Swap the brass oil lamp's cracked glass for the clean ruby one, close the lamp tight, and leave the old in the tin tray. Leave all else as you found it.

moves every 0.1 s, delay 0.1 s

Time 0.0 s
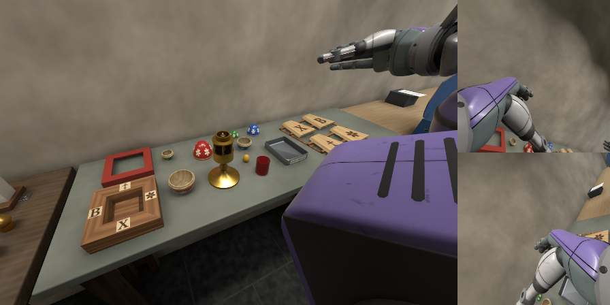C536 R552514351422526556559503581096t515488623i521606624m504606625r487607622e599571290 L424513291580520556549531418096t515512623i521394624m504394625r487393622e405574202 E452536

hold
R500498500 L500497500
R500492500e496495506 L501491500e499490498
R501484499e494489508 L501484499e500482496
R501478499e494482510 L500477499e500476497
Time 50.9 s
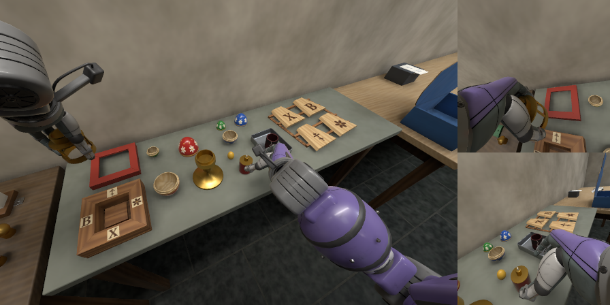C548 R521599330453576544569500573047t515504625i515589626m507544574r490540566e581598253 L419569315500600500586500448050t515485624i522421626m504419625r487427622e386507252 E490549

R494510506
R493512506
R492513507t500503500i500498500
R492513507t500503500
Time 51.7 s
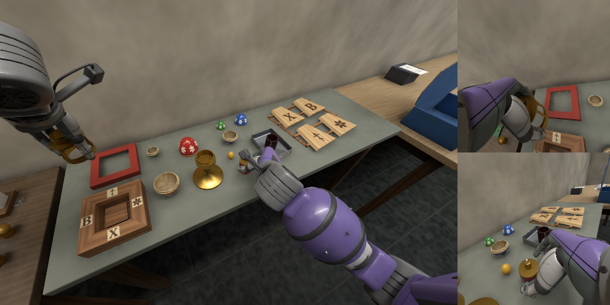C548 R515608335453577544569500573038t516511625i515585626m507544574r490540566e577600254 L419570315500600500586500448050t515485624i522421626m504419625r487427622e386507252 E490549

Rt500503500
Rt500503500i500497500
R500500500t500503500i500497500
Rt500503500i500496500
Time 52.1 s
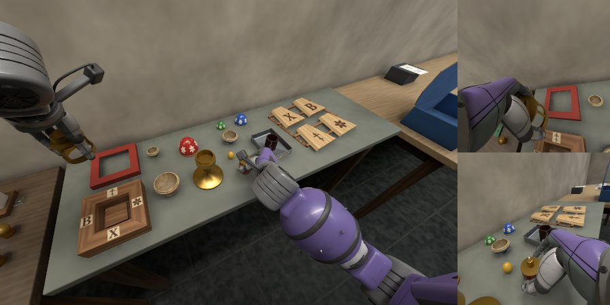C548 R514610336453576544569500573033t515515625i515582626m507544574r490540566e576600254 L419570315500600500586500448050t515485624i522421626m504419625r487427622e386507252 E490549

Rt500504500i500495500
Ri500495500
Rt500504500i500494500
Rt500499500i500493500
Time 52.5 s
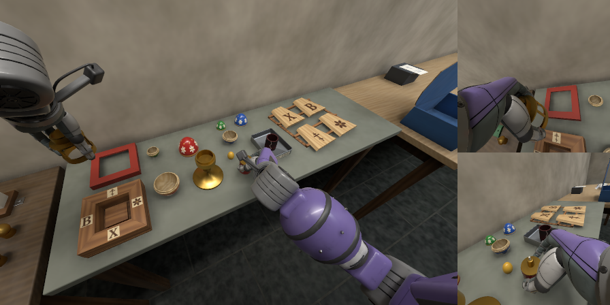C548 R514610336453576544569500573027t515518625i515576626m507544574r490540566e576601254 L419570315500600500586500448050t515485624i522421626m504419625r487427622e386507252 E490549

Ri500493500
Rt500503499i500496499
Rt500510498i500494498m500500498r500500498
Rt500509499i500496499m500500497r500500497
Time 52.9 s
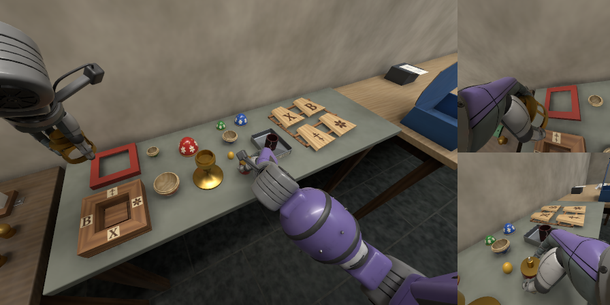C548 R514610336453576544569500573025t515518624i515571626m507544574r490540566e576601254 L419570315500600500586500448050t515485624i522421626m504419625r487427622e385507252 E490549

Ri500495499m500500497
Ri501494499m500500497r500500497
Ri501493499m500500497r500500497
Rt501507499m500500497
Rm500500497r500501498
R500499500i501493499r500501498
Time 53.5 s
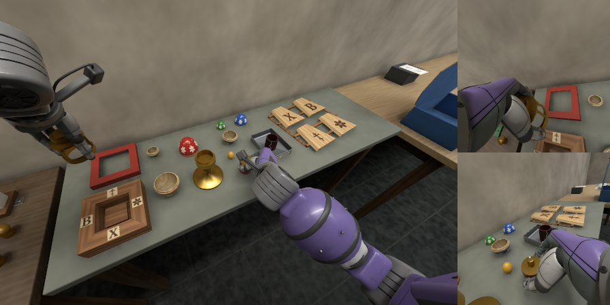C548 R514610336453576544569500573023t515520624i515572626m507544568r490540561e576601254 L419570315500600500586500448050t515485624i522421626m504419625r487427622e385507252 E490549

R500496500t501508499i501492499m500501498
R500491500m500501498r500501498
R500484500e500498509
R499478500i501492498e498497513
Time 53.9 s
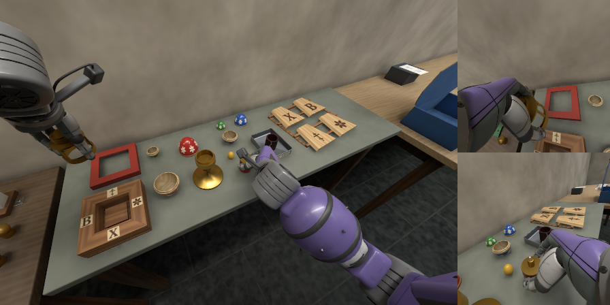C548 R514607336453576544569500573023t515520624i515572626m507545565r490542558e576600254 L419570315500600500586500448050t515485624i522421626m504419625r487427622e385507252 E490549

R493470499500498500500t501510499i501490498m500500499r500501499e491497518
R485463497500496500500t501511498i501489498m500500498e484497524
R478459496500494500500t501512498i501489498r500501499e477495530
R474459496500493500500t501513498i501488498r500500499e472493531
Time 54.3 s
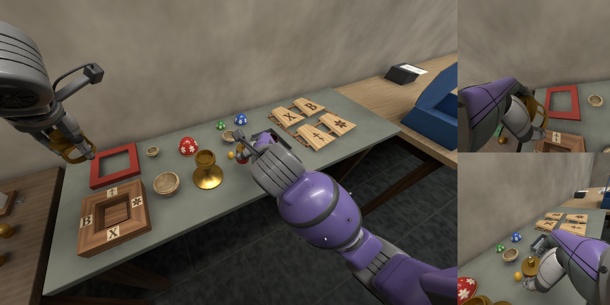C548 R510593335451576543566500575023t515520624i515571626m507545564r490543557e572599262 L419569315500600500586500448050t515485624i522421626m504419625r487427622e385507252 E490549

R469462495500492500500t501512498i501488497e469491531
R466471493500491500500
R461485493500490500500
R459497493500489500500
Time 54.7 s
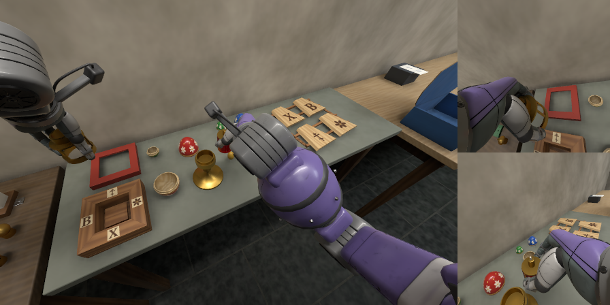C548 R496578333446576536556500583023t515520624i514571625m507545563r490543556e559596275 L419569315500600500586500448050t515485624i522421626m504419625r487427622e386507252 E490549

R469506494500491500500 Lm501514496r501502499
R482511496500495500500e497502498
R493508499
R498502500 Lr500505499
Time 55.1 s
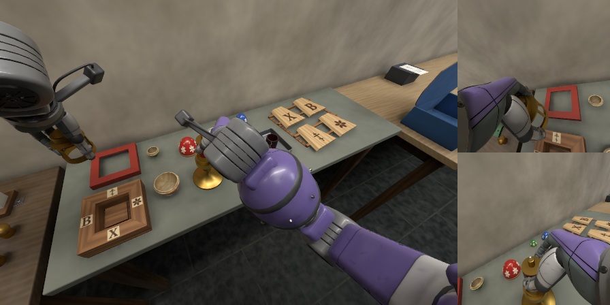C548 R484581330443577530547500588023t515520624i514571625m507545563r490543556e552596277 L419569315500600500586500448050t515485624i522421626m504419625r488427621e386507252 E490549

hold
hold
R500503499 Lr501502499
R500506498
R500509498
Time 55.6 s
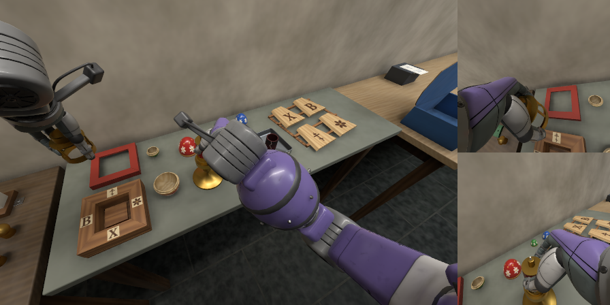C548 R483582330443577530547500588023t515520624i514571625m507545563r490543556e552596276 L419569315500600500586500448050t515485624i522421626m504419625r487428621e386507252 E490549

R500510499 Lr500504499
R500510500
R500509500
R500507500
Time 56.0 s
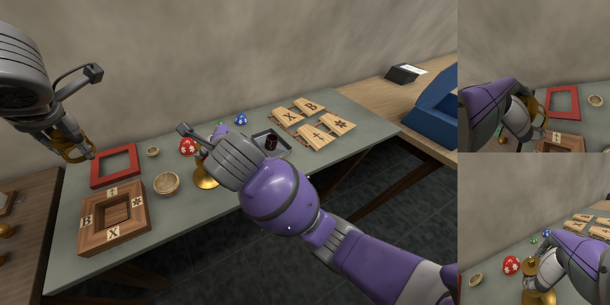C548 R483586330443577530547500588023t515520624i514571625m507545563r490543556e554598273 L419569315500600500586500448050t515485624i522421626m504419625r487427621e385507252 E490549

R500506500
R500504500t499512498i502488498
hold
hold
